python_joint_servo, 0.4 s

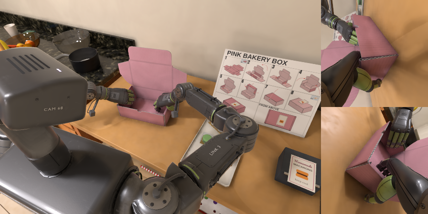R joints 83 29 -94 83 100 -45 -52, 546 -22 19, 30 1 -95, -7 100 -1, 71, tips 15 3 124, 19 89 125, 4 89 125, -13 84 122, -27 86 109. L joints 58 62 -69 111 66 -33 -50, 537 199 36, 70 7 -71, -9 100 1, 27, tips 15 -25 124, 21 -67 125, 5 -68 125, -13 -68 121, -27 -71 109. Torso joints 387. Base. Camera -79 -308 714, 64 33 -69, 40 -92 -7
right.servo_j([1.453, 0.500, -1.633, 1.452, 1.747, -0.785, -0.904])
right.gripper.move(0.071)
right.move_thumb(0.015, 0.003, 0.124)
right.move_index(0.019, 0.089, 0.125)
right.move_middle(0.004, 0.089, 0.125)
right.move_ring(-0.013, 0.084, 0.122)
right.move_little(-0.027, 0.086, 0.109)
left.servo_j([1.016, 1.075, -1.210, 1.929, 1.151, -0.576, -0.874])
left.gripper.move(0.027)
left.move_thumb(0.015, -0.025, 0.124)
left.move_index(0.021, -0.067, 0.125)
left.move_middle(0.005, -0.068, 0.125)
left.move_ring(-0.013, -0.068, 0.121)
left.move_little(-0.027, -0.071, 0.109)
torso.move(0.387)
base.move(0.000, 0.000, 0.000)

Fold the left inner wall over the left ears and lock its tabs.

right.servo_j([1.452, 0.485, -1.652, 1.440, 1.729, -0.792, -0.894])
right.move_index(0.021, 0.088, 0.126)
right.move_middle(0.004, 0.088, 0.125)
left.servo_j([1.044, 1.055, -1.219, 1.881, 1.279, -0.624, -0.932])
left.gripper.move(0.000)
left.move_thumb(0.017, -0.051, 0.116)
left.move_index(0.021, -0.054, 0.121)
left.move_middle(0.004, -0.061, 0.123)
left.move_ring(-0.013, -0.062, 0.121)
left.move_little(-0.027, -0.064, 0.109)
